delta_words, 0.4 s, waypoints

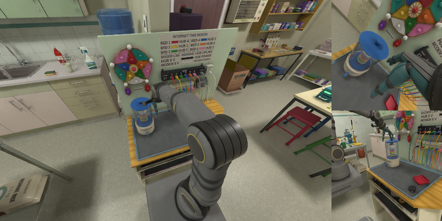R -66 452 497, 0 100 0, -30 0 95, 81, tips 13 -10 103, 18 88 104, 3 89 105. Base. Head -18 44. Camera 765, 0 69 72, 100 0 0

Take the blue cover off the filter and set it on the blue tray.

R left 68 up 35 away 52 cw 11 close 29t500519501i500482501m500482500 B500500500 E501500
